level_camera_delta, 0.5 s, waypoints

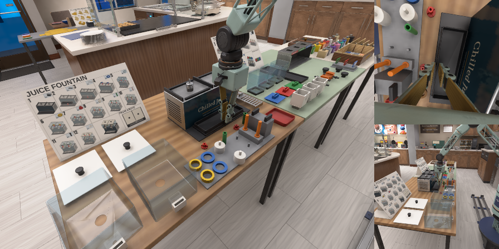R 148 507 708, 0 100 1, -62 0 78, 14. Base. Camera 558, -4 61 79, 100 6 0

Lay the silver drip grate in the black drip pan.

R552352599500500500508
